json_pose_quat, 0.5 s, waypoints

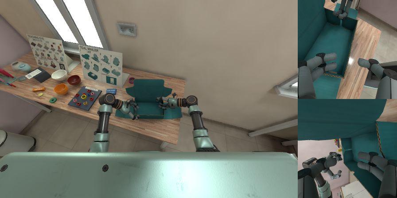R 490 -63 107, 22 90 -38, -7 -38 -92, 44, tips 0 -32 129, 12 30 131, -12 30 131. L 416 75 97, 1 -68 -73, -97 -19 16, 45, tips 0 32 130, 12 -30 130, -12 -31 131. Base. Head 0 57. Camera 117 0 739, 54 0 -84, 0 -100 0
{"right": {"position": [0.490, -0.063, 0.107], "rotation": [0.550, -0.827, 0.090, -0.073], "gripper": 0.044, "thumb": [0.000, -0.032, 0.129], "index": [0.012, 0.030, 0.131], "middle": [-0.012, 0.030, 0.131]}, "left": {"position": [0.416, 0.075, 0.097], "rotation": [0.287, 0.736, -0.569, 0.227], "gripper": 0.045, "thumb": [0.000, 0.032, 0.130], "index": [0.012, -0.030, 0.130], "middle": [-0.012, -0.031, 0.131]}, "base": [0.000, 0.000, 0.000], "head": [0.000, 1.001]}

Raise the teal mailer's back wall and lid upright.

{"right": {"position": [0.488, -0.061, 0.093], "rotation": [0.571, -0.814, 0.085, -0.070], "gripper": 0.052, "thumb": [0.000, -0.031, 0.129], "index": [0.012, 0.038, 0.133], "middle": [-0.012, 0.036, 0.131]}, "left": {"position": [0.453, 0.180, 0.085], "rotation": [0.237, 0.945, -0.215, 0.064], "thumb": [0.000, 0.032, 0.129], "index": [0.012, -0.031, 0.130], "middle": [-0.012, -0.030, 0.131]}}
